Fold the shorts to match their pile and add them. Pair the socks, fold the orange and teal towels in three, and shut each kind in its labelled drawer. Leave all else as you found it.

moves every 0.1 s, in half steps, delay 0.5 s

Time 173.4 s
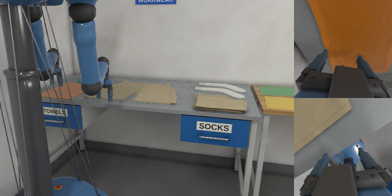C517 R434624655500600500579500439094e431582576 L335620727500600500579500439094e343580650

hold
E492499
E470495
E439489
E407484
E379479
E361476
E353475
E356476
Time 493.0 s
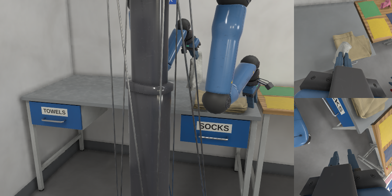C517 R629601558528590532558457569030e564570481 L572555633541577550577500436006e506571574

hold
hold
hold
hold
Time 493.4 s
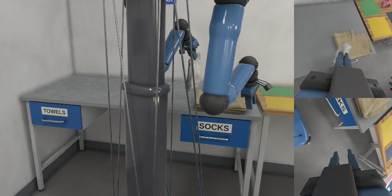C517 R626601554527591532558458569030e561570476 L569555630541577549577500436006e503571570

hold
hold
hold
hold
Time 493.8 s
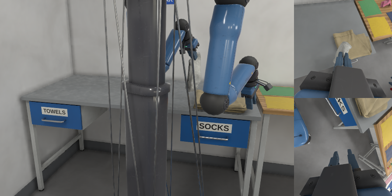C517 R626601554527591532558458569030e561570477 L569555630541577549577500436006e503571570

R486514509500496500500
R473532520502492499500
R461548532502488499500
R455560543502486499500
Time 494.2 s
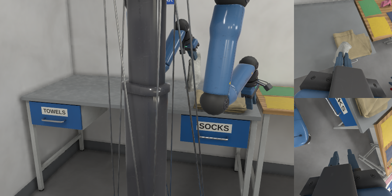C517 R626601554527591532558458569030e561570477 L569556630541577549577500436006e503571570

R453564547504484499500
R455564545504484499500
R459566547504484499500
R463566549504484499497
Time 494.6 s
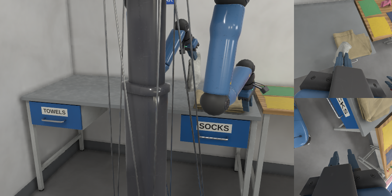C517 R622606557526590534555457572030e561570475 L569556630541577549577500436006e503571570

R466566549502484499500
R468566550502484499500
R472566551504484499500
R476568549504486499500
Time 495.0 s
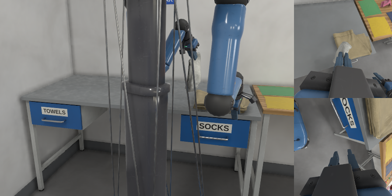C517 R612621568523589538546455577030e564570473 L569556630541577549577500436006e503571570

R480568551503488500500
R482566554503488500500
R485568557503488500500
R488566554503488500500
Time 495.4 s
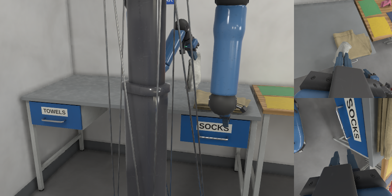C517 R605636579519589542536453581027e569571478 L569556630541577549577500436006e503571570

R492550543503490500500
R496534529502494499500
R499516514
hold
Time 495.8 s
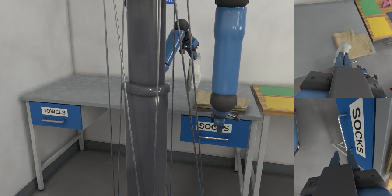C517 R600651590515587546527451583027e573572489 L569556630541577549577500436006e503571570

R499500498
hold
hold
R502510506
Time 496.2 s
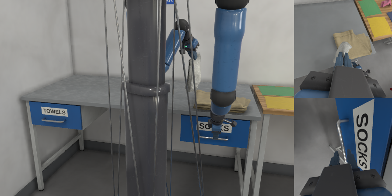C517 R599662599513587548522450584027e576572502 L569556630541577549577500436006e503571570

R503520510
R504530517
R507536521
R504530517
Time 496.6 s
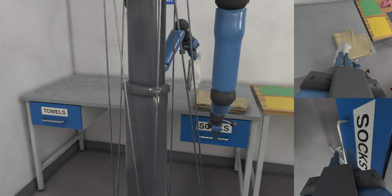C517 R599662599513587548522450584027e576571503 L569556630541577549577500436006e503571570

R502520512
R502510506
hold
hold
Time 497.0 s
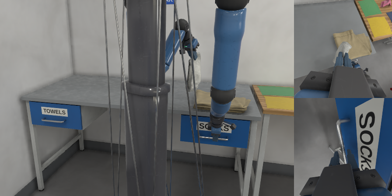C517 R599667602513587548522450584027e577571508 L569556630541577549577500436006e503571570

R499498498500500500473
hold
hold
hold
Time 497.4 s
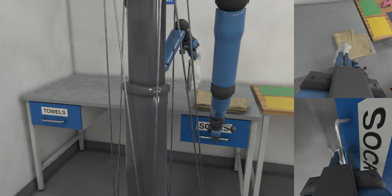C517 R600671604513587548522450584027e579568516 L569556630541577549577500436006e503571570

R500500500
hold
hold
hold
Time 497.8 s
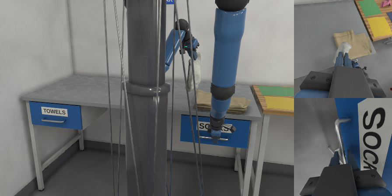C517 R600671604513587548522450584027e579569516 L569556630541577549577500436006e503571570

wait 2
R497502490
R494502477
R488502458
R484502443
R482502434
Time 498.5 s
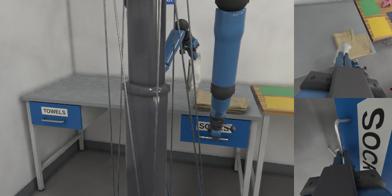C517 R600671605513586548522450584012e579569516 L569556630541577549577500436006e503571570

R482502432
R482502434
R482502437
R483502436
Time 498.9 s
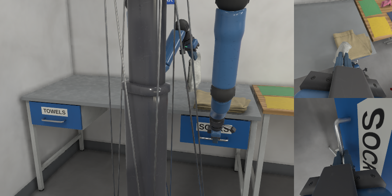C517 R599671600513586549522450584012e578570511 L569556631541577549577500436006e503571570

R483502436
R482502434
R482502434
R482502434
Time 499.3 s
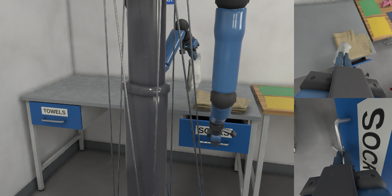C517 R596671587513586549521449584012e575572498 L569556630541577549577500436006e503571570

R482502434
R482502432
R482502432
R482502434
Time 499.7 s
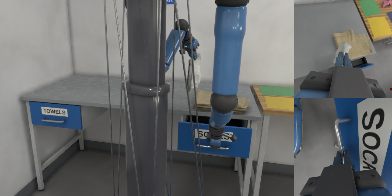C517 R593671575513586549521449583012e572572485 L569556631541577549577500436006e503571570

R482502434
R482502434
R482502432
R483502439
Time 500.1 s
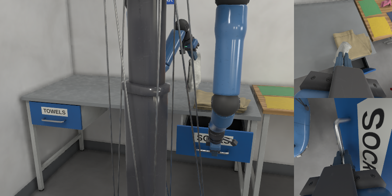C517 R589671563513586549521449583012e570570474 L569556631541577549577500436006e503571570

R486502452
R492502468
R495502481
hold
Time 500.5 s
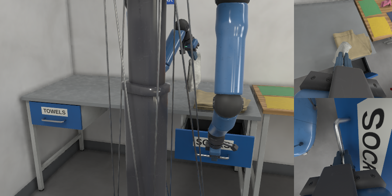C517 R586671551513586549521449583012e569568464 L569556631541577549577500436006e503571570

hold
L503498482499500498500
L508500462497500497500
L512502446493498495500
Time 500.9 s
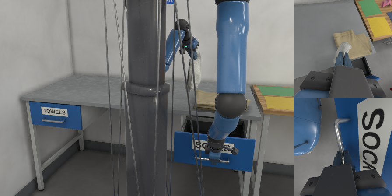C517 R584671544514586549521449583012e569565457 L569556630541577549577500436006e503571570

L516506438492498494500
L520508437492500494500
L523510440492500494500
L527512444491498495500
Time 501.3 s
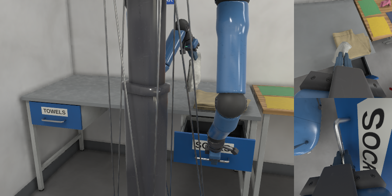C517 R584671544514586549521449583012e569565457 L570556628541577549577499436006e503571569

L530516449489496496500
L536520452486494496500
L539524452486492496500
L540528454487492497500
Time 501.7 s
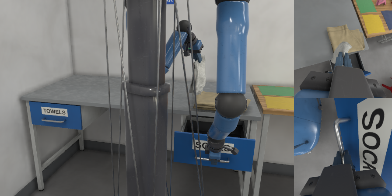C517 R584671544514586549521449583012e569565457 L574558615544578545577492437006e500572565

L541532456487494497500
L544534459485494497500
L543536461485492497500
L542538466486492496500
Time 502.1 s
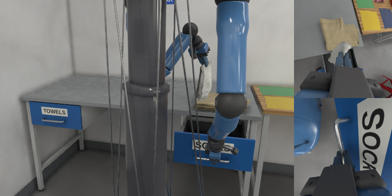C517 R584671544513586549521449583012e569565457 L580561605545580540579485441006e501572563

L540538467486494496500
L540540470487492500500
L540542472488490502500
L539542475490488500500
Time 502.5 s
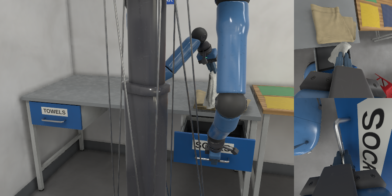C517 R584671544513586549521449583012e569565457 L589568596544583535582478447006e503571563

L536546475491488502500
L538548477490488503500
L536550478490488503500
L532552482490488503500
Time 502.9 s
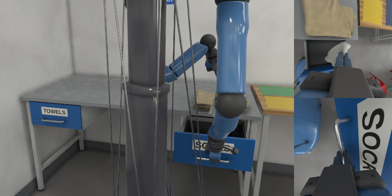C517 R584671544513586549521449583012e569565457 L600579588542586529586472456006e507571562

L527554483490490503500
L521554485491490502500
L517554486493488504500
L514556489495488507500
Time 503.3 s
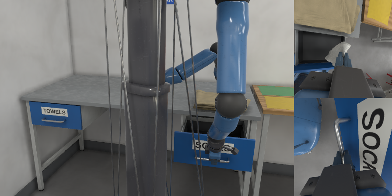C517 R584671544513586549521449584012e569565457 L609590583538589526590471467006e512569562

L514558491496488508500
L509562492496490508500
L506560492496490508500
L503548495497492505500
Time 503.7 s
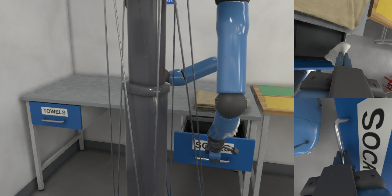C517 R584671544513586549521449584012e569565457 L614602580533592523593472477006e517568562

L502532496498494504500
L499516498
hold
hold
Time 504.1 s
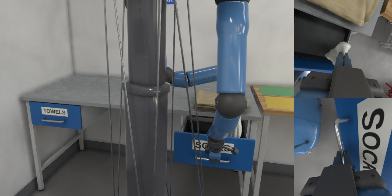C517 R584671544513586549521449584012e569565457 L617616578525594522596478485006e522566561

hold
hold
hold
L499498498
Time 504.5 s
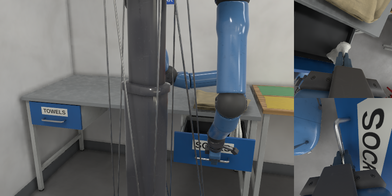C517 R584671544513586549521449584012e569565457 L618622577521595522598481489006e525565561

hold
hold
L500498497
hold
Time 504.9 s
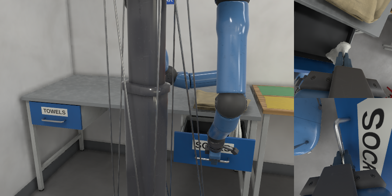C517 R584671544513586549521449584012e569565457 L618622577522595522597480489006e525565561

L499498498
hold
hold
hold
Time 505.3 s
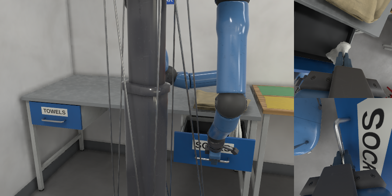C517 R584671544513586549521449584012e569565457 L618622577522595522597480489006e525565561

L494508502498498501500
L488518507498496504500
L482526510499496506500
L477528514499496506500
L473530515499496506500
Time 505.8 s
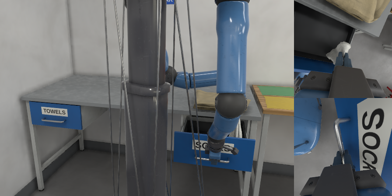C517 R584671544513586549521449584012e569565457 L618622577522595522597480489006e525565561

L470528514498498507500
L469526516498500507500
L467526514499500506500
L467526514499498506500
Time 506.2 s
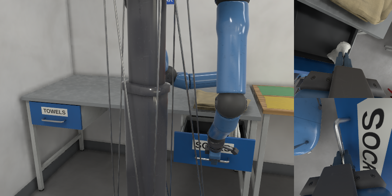C517 R584671544513586549521449584012e569565457 L616625578519596522598482491006e525566562

L467526514498498507500
L467526514498500507500
L469528513499500506500
L471528511498498504500
